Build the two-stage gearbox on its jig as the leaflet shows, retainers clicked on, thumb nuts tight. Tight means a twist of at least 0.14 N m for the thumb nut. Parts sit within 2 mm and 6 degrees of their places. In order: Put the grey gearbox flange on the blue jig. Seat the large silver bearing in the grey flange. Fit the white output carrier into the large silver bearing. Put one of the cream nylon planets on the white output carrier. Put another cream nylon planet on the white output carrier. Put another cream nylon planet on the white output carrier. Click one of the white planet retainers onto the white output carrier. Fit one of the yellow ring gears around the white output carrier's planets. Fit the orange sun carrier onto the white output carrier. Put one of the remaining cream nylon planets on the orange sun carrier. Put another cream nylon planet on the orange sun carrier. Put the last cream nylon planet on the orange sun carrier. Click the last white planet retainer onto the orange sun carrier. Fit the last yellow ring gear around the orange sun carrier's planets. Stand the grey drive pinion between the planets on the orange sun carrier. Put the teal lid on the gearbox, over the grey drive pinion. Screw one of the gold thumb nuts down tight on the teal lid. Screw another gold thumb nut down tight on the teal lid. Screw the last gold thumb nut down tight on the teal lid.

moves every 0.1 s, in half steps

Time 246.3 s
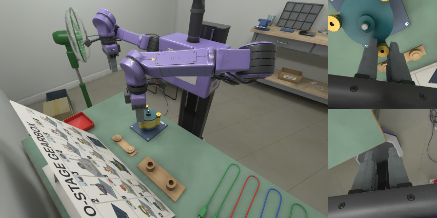C539 R443588439500600500448500585022e426560517 L483604366500600500504500400019e566540355

L500502500500640500500
L500502500500640500500e497554474
L500502500500640500500
L500502500500638500500e496552480
L500502500500638500500
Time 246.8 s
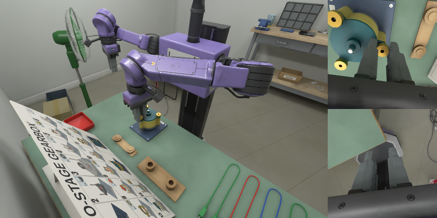C539 R443588439500600500448500585022e426560517 L483604366500600500427500432019e566550350

L500502500500640500500e494552485
L500502500500640500500
L500502500500640500500e493552488
L500502500500640500500
L501502502500640500500e493554490
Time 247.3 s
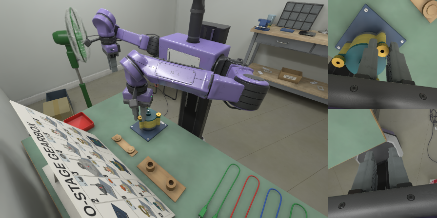C539 R443588439500600500448500585022e426561517 L483604366500600500404500529019e565559348

L501502502500640500500
L501502502500640500500e490558494
L501502502500640500500
L500502500500640500500
L500502500500638500500e485550501
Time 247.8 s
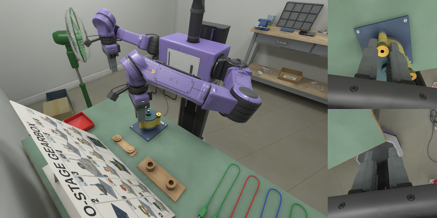C539 R443588439500600500448500585022e426560517 L483604366500600500469500595019e563569347

L500502500500638500500
L498502501500638500500
L500502500500628500500
L500502500500612500500
L500502500500576500500
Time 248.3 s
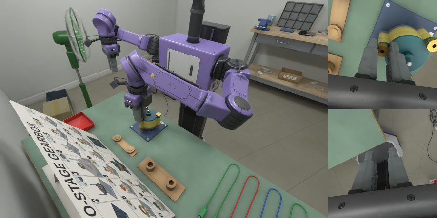C539 R443588440500600500448500585022e426561517 L483604366500600500548500587019e560578347

L499502503500542500500
hold
hold
hold
L500502500
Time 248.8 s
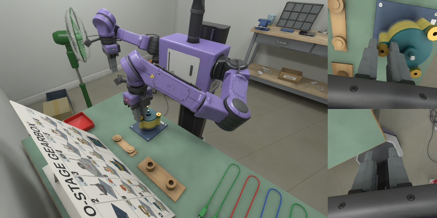C539 R443588439500600500448500585022e426561517 L483604366500600500569500572019e559579348

L500502500500494500515
L500502500500468500510
L500500500500434500500
L500498500500398500500
L500496500500374500500e518448495
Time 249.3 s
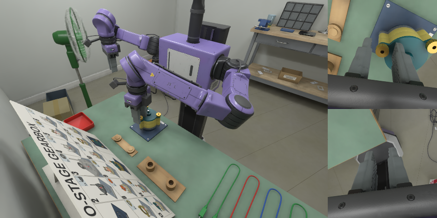C539 R443588439500600500448500585022e426561517 L483604366500600500539500592034e561576347

L500498500500360500500
L500498500500354500500e515448499
L500500500500352500500
L500500500500352500500e513452502
L500500500500352500500
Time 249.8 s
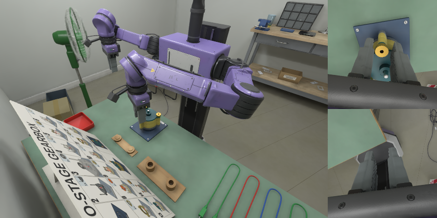C539 R443588439500600500448500585022e426560517 L483604366500600500444500583029e563565347

L500498500500352500500
L502498499500352500500e514446509
L502498499498350501500
L502500499498350501500e508452511
L500500500500350500500
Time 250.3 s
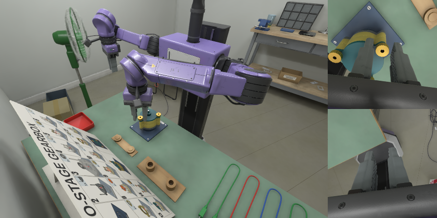C539 R443588439500600500448500585022e426560517 L483604366500600500400500496029e565554349

L500500500500352500500e504454516
L500498500500352500500
L500498500500352500500
L500498500500352500500e503446526
L500498500500352500500
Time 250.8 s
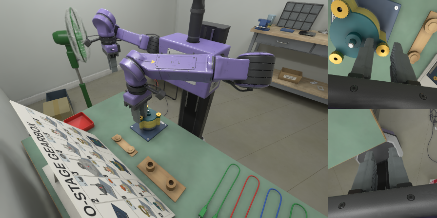C539 R443588439500600500448500585022e426560517 L483604366500600500442500418029e566544353

L500500500500352500500e499452528
L500500500500352500500
L502500499500350500500e497450533
L502498499500350500500
L502498499500352500500e495450541
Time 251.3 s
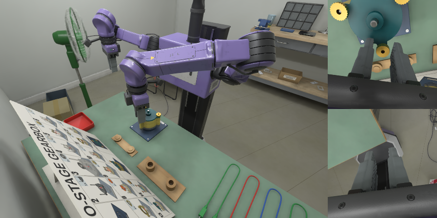C539 R443588439500600500448500585022e426560517 L483604366500600500548500412029e566534360

L500498500500352500500
L500500500500354500500e490454549
L499498498498364501500
L499498498498382501500
L499498498500418500500e493476529
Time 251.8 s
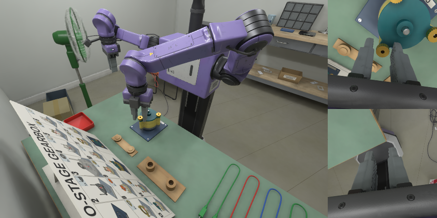C539 R443588440500600500448500585022e426561517 L483604366500600500599500486029e563524369

hold
L502500499500482500500
hold
hold
hold
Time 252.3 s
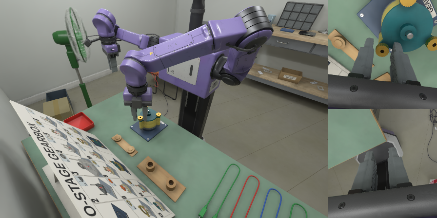C539 R443588439500600500448500585022e426560517 L483604366500600500600500499029e563523371

L500500500500532500480
L500500500500568500500
L500500500500604500500e511536458
L500500500500626500500
L500500500500640500500
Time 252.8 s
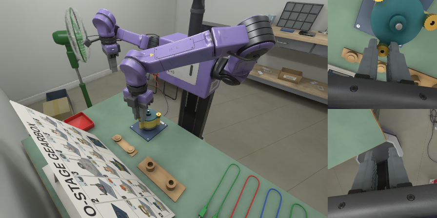C539 R443588439500600500448500585022e426561517 L483604366500600500589500455018e564527366

L500500500500646500500e509552450
L500500500500648500500
L500502500502648499500e508558455
L500502500502648499500
L500502500502648499500e503558464
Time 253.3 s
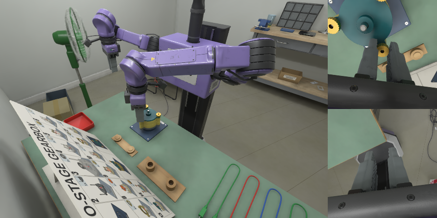C539 R443588439500600500448500585022e426561517 L484604366500600500500500400018e566537357

L500502500500648500500
L498502501501648502500e501558468
L498502501501648502500
L498502501500648500500e497556474
L500502500500648500500
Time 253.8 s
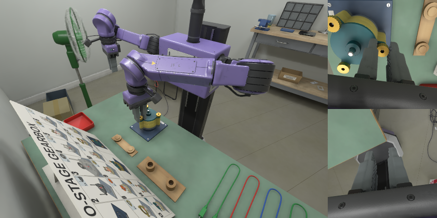C539 R443588439500600500448500585022e426560517 L483604366500600500415500447018e566547351

L500502500500648500500e496556480
L500502500500648500500
L501502502502648499500e492556486
L501502502502648499500
L501502502502648499500e490556490
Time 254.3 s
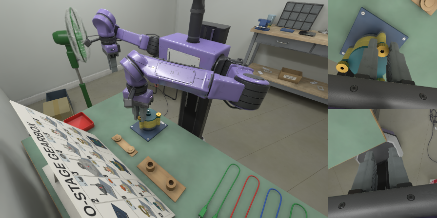C539 R443588439500600500448500585022e426561517 L483604366500600500410500544018e565558348

L501502502500648500500
L501502502500648500500e487558493
L501502502500650500500
L501502502500650500500
L500502500500650500500e487554500
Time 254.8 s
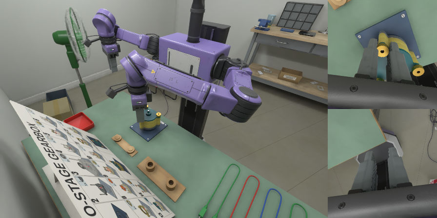C539 R443588439500600500448500585022e426560517 L483604366500600500490500600018e563568347

L500502500500646500500
Re500500500 L500502500500636500500e482556505
L498502501500618500500
L498502501500582500500
hold
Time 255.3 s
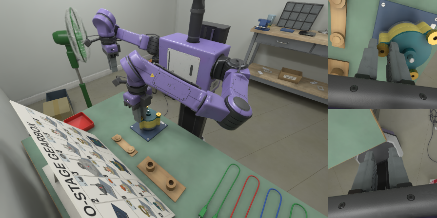C539 R443588440500600500448500585022e426560517 L483604366500600500565500576018e560578347

hold
hold
hold
hold
L501502502500468500515
L501500502500434500511
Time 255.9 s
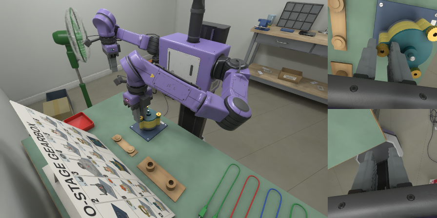C539 R443588440500600500448500585022e426560517 L483604366500600500568500573021e560578348

L500498500500396500500e513464495
L500498500500372500500
L500498500500360500500
L500500500500354500500e513446500
L500498500500352500500
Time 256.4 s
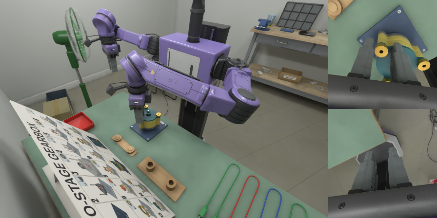C539 R443588439500600500448500585022e426560517 L483604366500600500501500600029e562569347

L500500500501352502500e513452502
L500498500501352502500
L502500499500352500500e514452506
L502500499500352500500
L500500500500352500500e508450511
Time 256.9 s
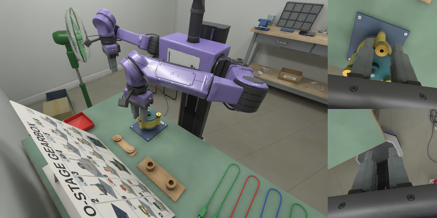C539 R443588439500600500448500585022e426561517 L483604366500600500411500545029e565559348

L499498498500352500500
L500498500500352500500e506450515
L500498500500352500500
L500498500500352500500e503450519
L500498500500352500500
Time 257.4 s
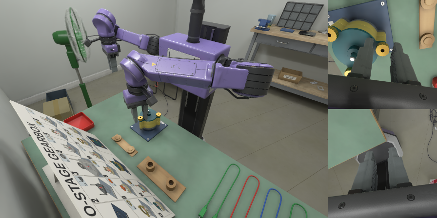C539 R443588439500600500448500585022e426560517 L483604366500600500415500448029e566548351

L500500500500352500500e502450524
L502500499500352500500
L502500499500352500500e498448530
L500498500500352500500
L500498500500352500500e496450534
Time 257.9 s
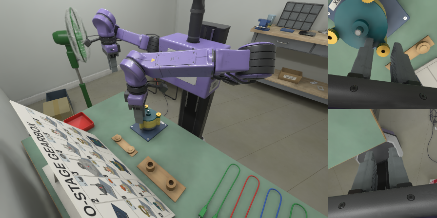C539 R443588439500600500448500585022e426560517 L483604366500600500499500400029e566538357

L500498500500352500500
L500500500500352500500e494452540
L500500500500352500500
L500500500500354500500
L501498497500364500500e490456549
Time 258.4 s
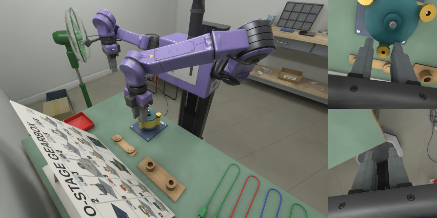C539 R443588439500600500448500585022e426560517 L483604366500600500584500446029e564528365

L501498497500382500500
L501498497500418500500
hold
hold
hold
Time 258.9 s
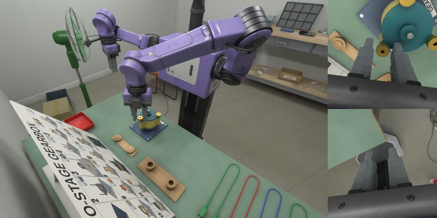C539 R443588440500600500448500585022e426560517 L483604366501600500600499498029e563523371

hold
hold
L500500500500532500479
L501500502500566500500e511522469
L500500500501604502500
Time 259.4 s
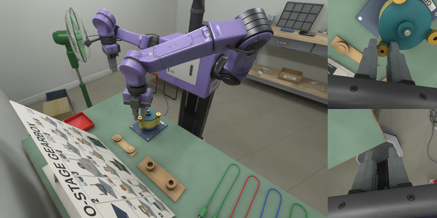C539 R443588440500600500448500585022e426560517 L483604366501600500599499485019e563524370

L500500500501626502500e516544449
L500500500500638500500
L500500500500644500500e510552451
L500502500500646500500
L500502500500648500500e508556455
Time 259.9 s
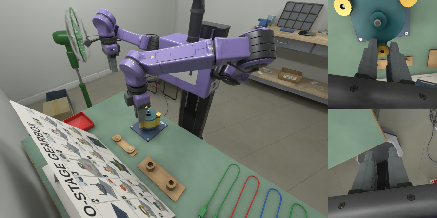C539 R443588439500600500448500585022e426560517 L483604366500600500540500408019e566533360

L500502500500648500500
L500502500500648500500e503558462
L500502500500648500500
L500502500500648500500
L500502500500648500500e499556473
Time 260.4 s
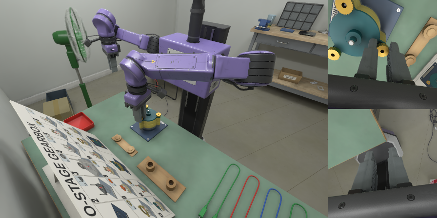C539 R443588439500600500448500585022e426560517 L483604366500600500443500418019e566543353

L500502500500648500500
L500502500500646500500e497558477
L500502500500646500500
L500502500500648500500e495556482
L500502500500648500500
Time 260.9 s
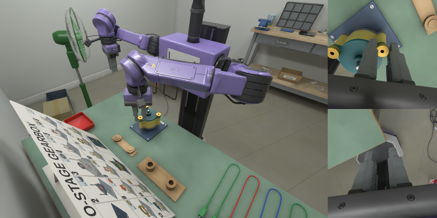C539 R443588440500600500448500585022e426560517 L483604366500600500400500504019e566554349

L501502502502648499500e491556487
L501502502502648499500
L501502502500648500500e491554491
L501502502500648500500
L500502500500648500500e486558496
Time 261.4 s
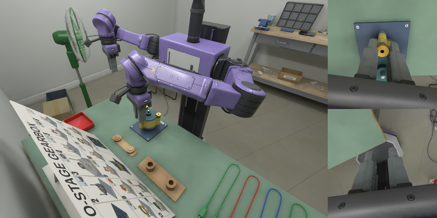C539 R443588439500600500448500585022e426560517 L483604366500600500451500587019e564564347

L500502500500648500500
L500502500500648500500
L501502502500646500500e485556501
L501502502500634500500
L499502503500618500500
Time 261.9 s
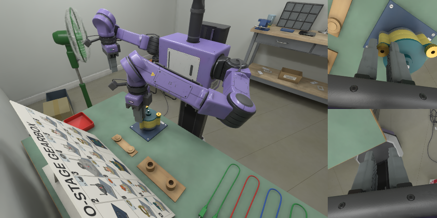C539 R443588439500600500448500585022e426560517 L483604366500600500544500590019e561574347

L498502501500580500500
L500502500500546500500
L500502500
hold
hold
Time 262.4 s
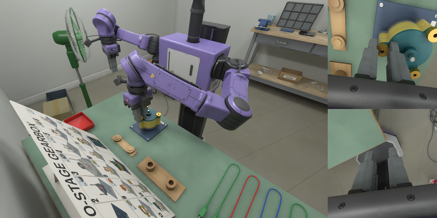C539 R443588440500600500448500585022e426560517 L483604366500600500567500574019e560578347

hold
L500502500500466500514e502494499
L500500500500432500510
L500500500500396500500
L500498500500374500500e510456497
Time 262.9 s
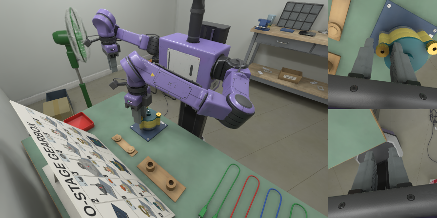C539 R443588439500600500448500585022e426560517 L483604366500600500537500593029e561575347

L501498502500360500500
L500498500500354500500
L500500500500354500500e514446501
L500500500500354500500
L500500500501354502500e514452504
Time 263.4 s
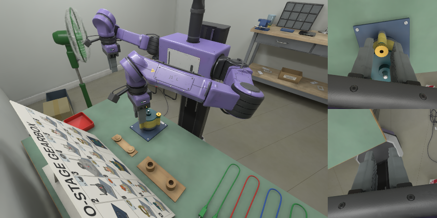C539 R443588439500600500448500585022e426561517 L483604366500600500443500582029e563565347

L500498500500352500500
L500498500500352500500e509450509
L500498500500352500500
L500500500500354500500e508454511
L500500500500354500500
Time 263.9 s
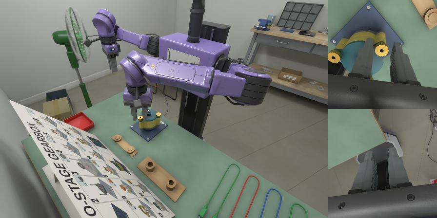C539 R443588439500600500448500585022e426560517 L483604366500600500400500496029e565554349

L502500499500354500500
L502498499500352500500e504448520
L500498500500352500500
L500498500500352500500e499452523
L499498498500354500500
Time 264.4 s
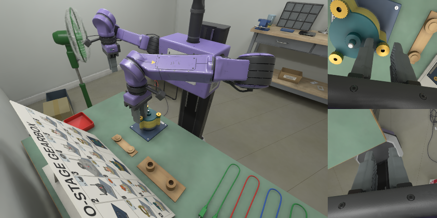C539 R443588439500600500448500585022e426561517 L483604366500600500450500413029e566544353

L500500500500354500500e499450528
L500500500500354500500
L502500499500352500500e497448536
L502498499500352500500
L502498499500352500500e495450541
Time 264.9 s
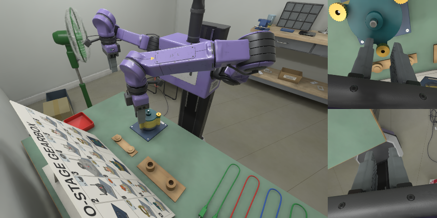C539 R443588439500600500448500585022e426560517 L483604366500600500547500412029e566534360

L500498500500354500500
L500500500500356500500e489454547
L499500498500366500500
L500498500500382500500e490464541
L500498500500420500500
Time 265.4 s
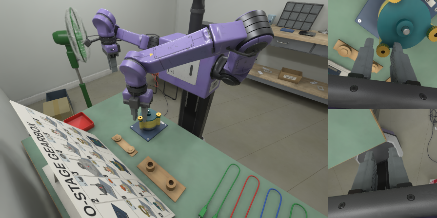C539 R443588440500600500448500585022e426560517 L483604366500600500597500477029e563525369

L502498499500456500500
hold
hold
L500500500
hold
L500500500500504500480
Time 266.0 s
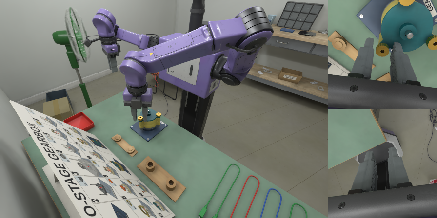C539 R443588439500600500448500585022e426560517 L483604366500600500600500496029e563523371

L500500500500530500500
L500500500500562500500
L500500500500598500500e511532462
L500502500500620500500
L500502500500634500500e512548450
